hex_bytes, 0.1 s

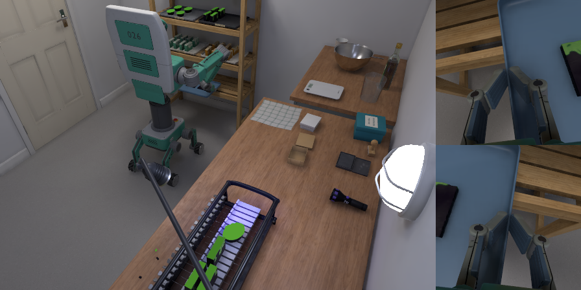R -42 1435 2509, 35 64 68, 89 1 -46, 4. L -358 1435 2676, 35 64 68, 89 0 -46, 4. Base. Camera 1925, 0 64 77, 100 1 0

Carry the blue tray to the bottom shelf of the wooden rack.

87E7FF90B800800800FF187E7FF90A800800800FF1800800800
